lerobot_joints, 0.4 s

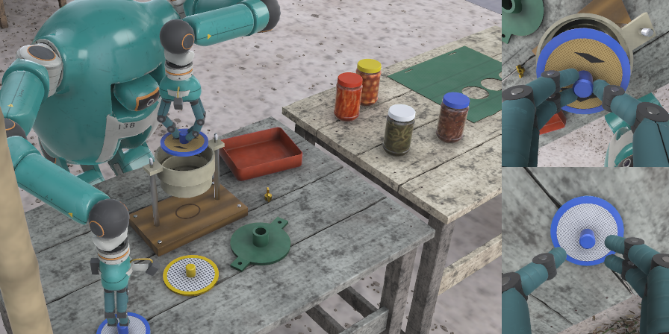R joints 101 71 -81 62 99 -81 57, 615 -416 73, 0 0 -100, 72 -70 0, 39, tips 0 -29 145, 12 28 146, -12 28 147. L joints 131 29 -71 86 107 -97 131, 430 -86 259, 0 0 -100, -72 -69 0, 13, tips 0 15 146, 12 -15 147, -12 -15 147. Torso joints 397. Base. Camera 1465 -918 1110, -57 58 -58, 71 71 1
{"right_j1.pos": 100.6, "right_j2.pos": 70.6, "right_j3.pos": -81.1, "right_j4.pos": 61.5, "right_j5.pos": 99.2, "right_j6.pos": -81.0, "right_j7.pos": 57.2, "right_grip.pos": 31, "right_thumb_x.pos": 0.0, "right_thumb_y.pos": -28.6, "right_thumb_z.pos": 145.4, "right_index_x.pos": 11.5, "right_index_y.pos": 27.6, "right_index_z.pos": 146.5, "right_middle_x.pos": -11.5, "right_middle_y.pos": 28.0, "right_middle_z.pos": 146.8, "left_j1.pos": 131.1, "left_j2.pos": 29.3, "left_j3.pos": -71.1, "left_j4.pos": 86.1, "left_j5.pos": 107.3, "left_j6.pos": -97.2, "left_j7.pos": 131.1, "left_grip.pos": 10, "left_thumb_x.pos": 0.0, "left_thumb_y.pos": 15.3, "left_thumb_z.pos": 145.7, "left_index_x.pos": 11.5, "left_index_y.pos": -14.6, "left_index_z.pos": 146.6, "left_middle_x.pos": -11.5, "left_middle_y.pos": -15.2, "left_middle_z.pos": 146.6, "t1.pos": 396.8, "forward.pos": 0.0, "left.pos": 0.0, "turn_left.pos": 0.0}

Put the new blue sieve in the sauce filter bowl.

{"right_j1.pos": 99.0, "right_j2.pos": 69.9, "right_j3.pos": -81.1, "right_j4.pos": 61.0, "right_j5.pos": 98.7, "right_j6.pos": -79.3, "right_j7.pos": 56.8, "right_grip.pos": 31, "right_thumb_x.pos": 0.0, "right_thumb_y.pos": -28.7, "right_thumb_z.pos": 145.4, "right_index_x.pos": 11.5, "right_index_y.pos": 27.7, "right_index_z.pos": 146.4, "right_middle_x.pos": -11.5, "right_middle_y.pos": 28.1, "right_middle_z.pos": 146.7, "left_j1.pos": 131.1, "left_j2.pos": 29.2, "left_j3.pos": -71.1, "left_j4.pos": 86.0, "left_j5.pos": 107.2, "left_j6.pos": -97.2, "left_j7.pos": 131.1, "left_grip.pos": 0, "left_thumb_x.pos": 0.0, "left_thumb_y.pos": 9.1, "left_thumb_z.pos": 143.7, "left_index_x.pos": 11.5, "left_index_y.pos": -9.7, "left_index_z.pos": 145.3, "left_middle_x.pos": -11.5, "left_middle_y.pos": -10.8, "left_middle_z.pos": 145.4, "t1.pos": 396.8, "forward.pos": 0.0, "left.pos": 0.0, "turn_left.pos": 0.0}
